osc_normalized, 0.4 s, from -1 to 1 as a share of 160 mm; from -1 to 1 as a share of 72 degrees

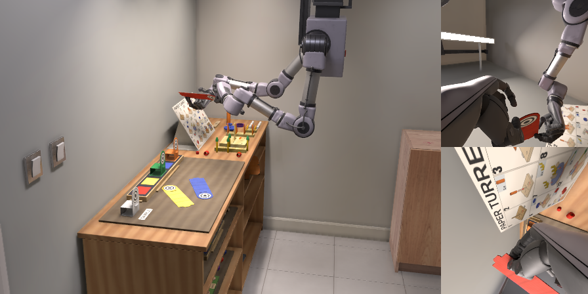R 677 -51 275, 41 77 49, 19 46 -87, 0, tips 15 40 124, 21 51 126, 5 51 125, -12 43 56, -28 40 51. L 503 63 323, 71 -60 -36, 7 57 -82, 10, tips 16 -28 108, 22 -63 110, 5 -44 75, -11 -40 67, -27 -38 60. Base. Camera -26 2485 853, 20 -93 -31, -98 -21 0

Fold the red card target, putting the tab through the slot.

[-0.019, -0.051, -0.010, 0.075, 0.023, -0.024, 1.00, 0.000, 0.000, 0.000, 0.000, 0.000, 0.000, 0.000, 0.000, 0.000, 0.000, 0.000, 0.000, 0.000, 0.000, 0.000, -0.014, -0.044, 0.018, -0.062, -0.031, 0.012, 0.86, 0.000, -0.016, -0.005, -0.001, 0.007, -0.005, 0.000, 0.004, -0.004, 0.000, 0.000, -0.006, 0.000, -0.005, -0.006, 0.000, 0.000, 0.000]
